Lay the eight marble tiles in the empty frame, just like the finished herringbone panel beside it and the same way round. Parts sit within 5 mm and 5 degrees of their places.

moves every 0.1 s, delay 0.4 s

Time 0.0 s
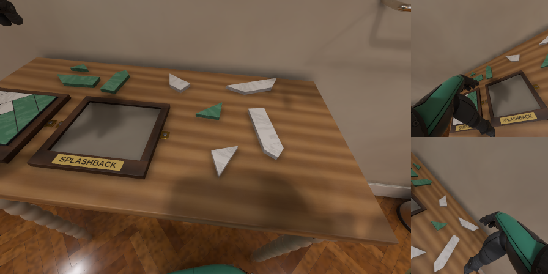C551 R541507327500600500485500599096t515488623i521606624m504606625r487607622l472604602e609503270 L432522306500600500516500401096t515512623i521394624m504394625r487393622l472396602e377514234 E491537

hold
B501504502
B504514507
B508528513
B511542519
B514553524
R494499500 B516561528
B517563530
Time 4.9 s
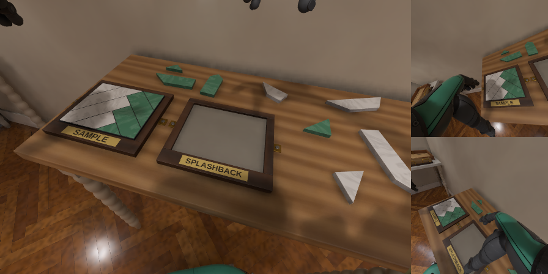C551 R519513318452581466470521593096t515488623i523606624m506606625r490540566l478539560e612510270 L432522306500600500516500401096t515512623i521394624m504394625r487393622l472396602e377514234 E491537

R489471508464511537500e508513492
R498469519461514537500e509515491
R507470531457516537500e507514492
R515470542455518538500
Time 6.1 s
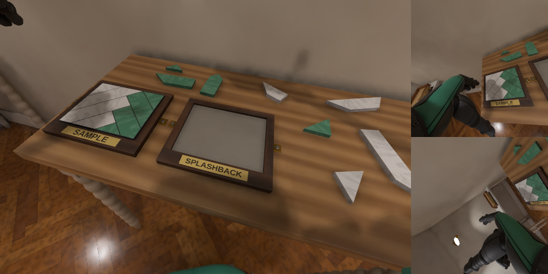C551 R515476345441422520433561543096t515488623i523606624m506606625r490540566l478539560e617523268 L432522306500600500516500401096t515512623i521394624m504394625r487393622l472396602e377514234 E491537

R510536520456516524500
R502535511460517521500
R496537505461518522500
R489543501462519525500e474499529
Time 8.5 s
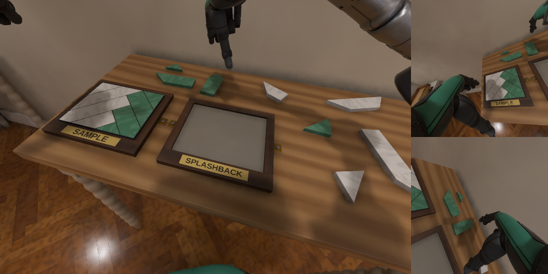C551 R510546353515599506483497598096t515488623i523606624m506606625r490540566l478539560e582528298 L432522306500600500516500401096t515512623i521394624m504394625r487393622l472396602e377514234 E491537

R501502502499506504500
R500501501499504503500
hold
hold
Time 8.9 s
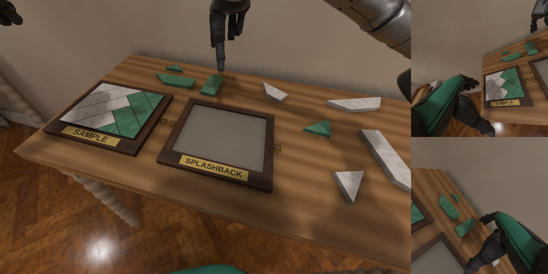C551 R509548354503600501499499600096t515488623i523606624m506606625r490540566l478539560e582528298 L432522306500600500516500401096t515512623i521394624m504394625r487393622l472396602e377514234 E491537

hold
hold
R494502505500501500500t500503501i500494501m500497500
R487505511500502500500t500508501i500489501m500492500
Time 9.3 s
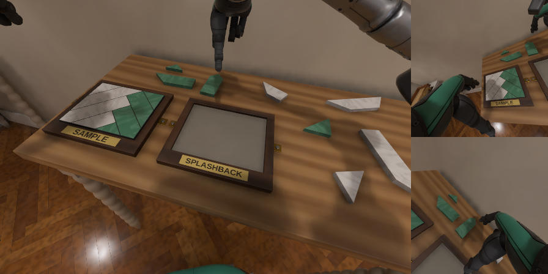C551 R509548355500600500504500600096t515488623i523606624m506606625r490540566l478539560e582528298 L432522306500600500516500401096t515512623i521394624m504394625r487393622l472396602e377514234 E491537

R478509518500504500500t500512501i501486501m500488500
R471511524500505500500t500512500i501488500m500488500e466497510
R463514531500506500500t500511500i500491500m500488500e455496510
R458515536501507500500t500505500i500496500m500495500
R454520538501507500500t500506500i500497500m500495500
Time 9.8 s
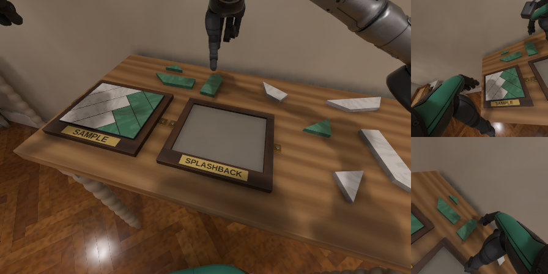C551 R504550359500600499507501600086t515496624i523594626m506599625r490540566l478539560e576528300 L432522306499600500516500401096t515512623i521394624m504394625r487393622l472396602e377514234 E491537

R455526537501507500500i500499500m500499500
R463535531501506500500t500511500i500495500m500495500r500501498l501500498
R473542523502505500500t500502500i500499500m500499500r500501500l501500500
R486540513t500499500m500498500
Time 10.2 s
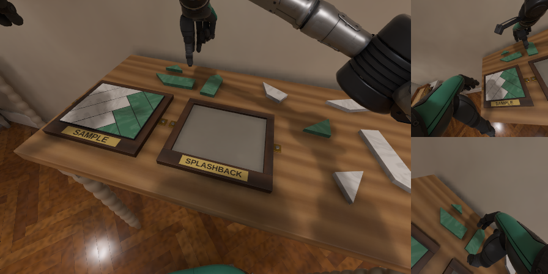C551 R489557372500600499516501599067t515505624i524586626m506589625r490540566l478539560e555527304 L432522306499600500516500401096t515512623i521394624m504394625r487393622l472396602e377514234 E491537

R494532506i500502500r500500501l500500501
R499518502
hold
hold
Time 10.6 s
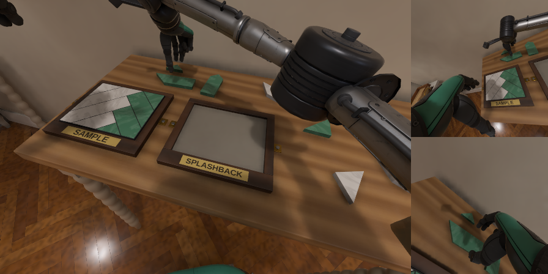C551 R477572382501600499522501598059t515511624i524584626m506586625r490541566l479539559e535532301 L432522306500600500516500401096t515512623i521394624m504394625r487393622l472396602e377514234 E491537

hold
hold
R501500500
R502501501
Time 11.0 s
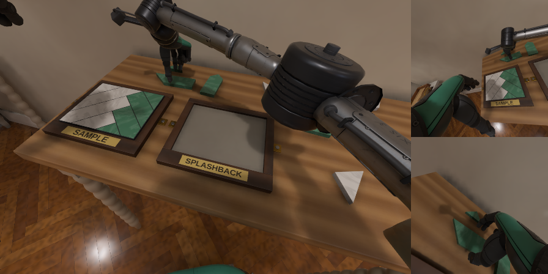C551 R477577383500600500522500598061t515509624i524585626m506585625r490540566l479539560e535534301 L432522306500600500516500401096t515512623i521394624m504394625r487393622l472396602e377514234 E491537

R504502501
R505503502500501499500
R505503502
R502504501
R501505500
R500506499
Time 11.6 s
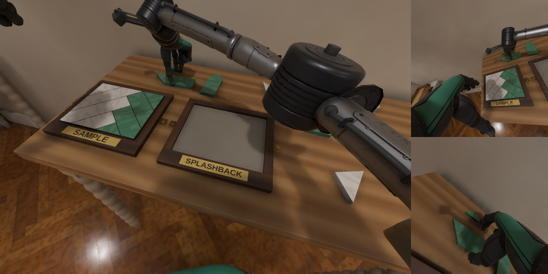C551 R478577383500600500522500597061t515509624i524585626m506585625r490540566l479539560e536535301 L432522306500600500516500401096t515512623i521394624m504394625r487393622l472396602e377514234 E491537

R500506499
R500506500
R500506500
R500506500
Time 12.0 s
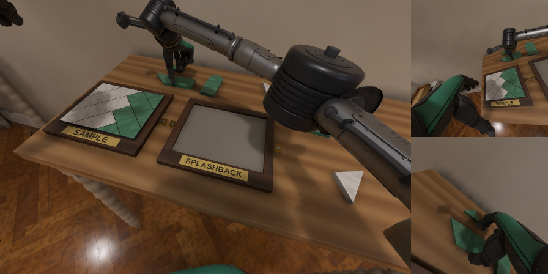C551 R479579383501600500523500597061t515509624i524585626m506585625r490540566l479539560e536536301 L432522306500600500516500401096t515512623i521394624m504394625r487393622l472396602e377514234 E491537

R500506500
R500505500
R500505499
R500506499
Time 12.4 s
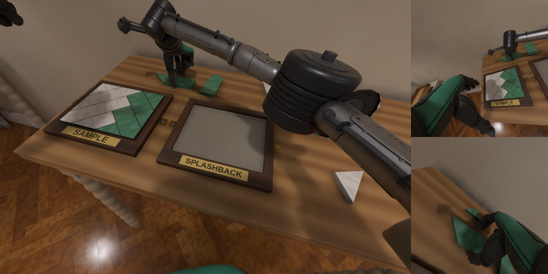C551 R479582383501600500523500597061t515509624i524585626m506585625r490540566l479539560e536537301 L432522306500600500516500401096t515512623i521394624m504394625r487393622l472396602e377514234 E491537

R500507499e501500501
R500499500
hold
hold
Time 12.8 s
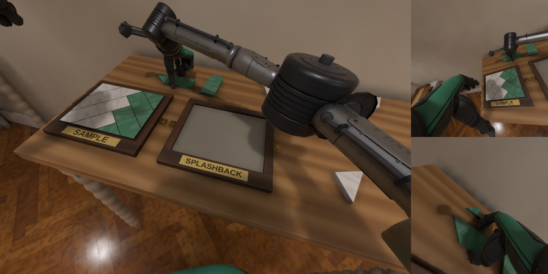C551 R479584384501600500523499597061t515509624i524585626m506585625r490540566l479539560e536538301 L432522306500600500516500401096t515512623i521394624m504394625r487393622l472396602e377514234 E491537

hold
hold
hold
R500500500
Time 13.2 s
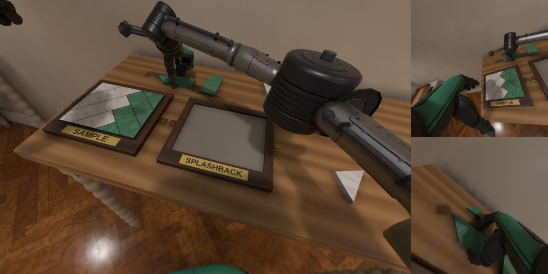C551 R479583383501600500523500597061t515509624i524585626m506585625r490540566l479539560e536536301 L432522306500600500516500401096t515512623i521394624m504394625r487393622l472396602e377514234 E491537

R500500499t500503500i500498500m500497500
Rt500509500i500492500m500492500
Rt500512500i500488500m500488500
Rt500507500i500488500m500488500
Rt500502500i500501500m500501500
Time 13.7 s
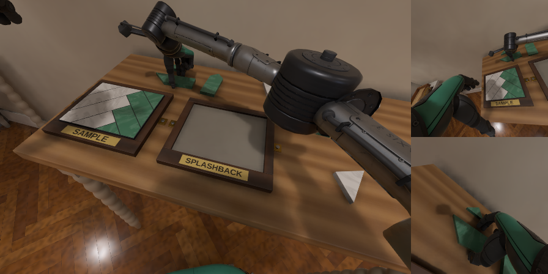C551 R479583383501600500523500597061t515509624i524585626m506585625r490540566l479539560e536537301 L432522306500600500516500401096t515512623i521394624m504394625r487393622l472396602e377514234 E491537

Rt500508499i499501499m500500499r500500497l500500498
Rt501516497i499498499m500498498
Ri499495499m500495498r500500497l501500497
R501500500500500501500t501516497i500490499m500490498r500500497
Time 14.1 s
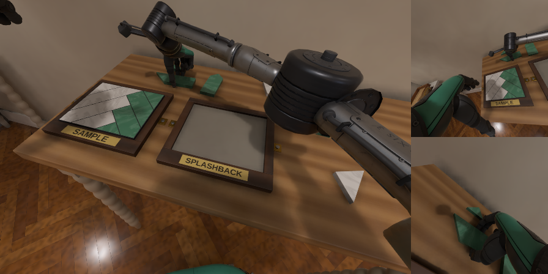C551 R479583383501600500523500597045t515515625i524575626m506575626r490540566l479539560e536537301 L432522306500600500516500401096t515512623i521394624m504394625r487393622l472396602e377514235 E491537

Rr500500497l501501497
Rr500500497
R500500500r500500497l500500498
Rl500500498
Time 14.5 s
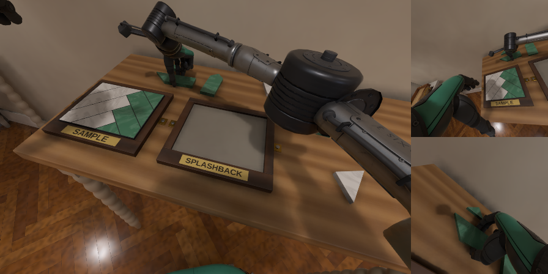C551 R479583383501600500523500597044t515518624i523577625m506577625r490540563l479539557e536537301 L432522306500600500516500401096t515512623i521394624m504394625r487393622l472396602e377514234 E491537

Rr500501497l500500498
R500497500
R500491500l500501498
R500482500500499500500
R501474498500498500500r499501499
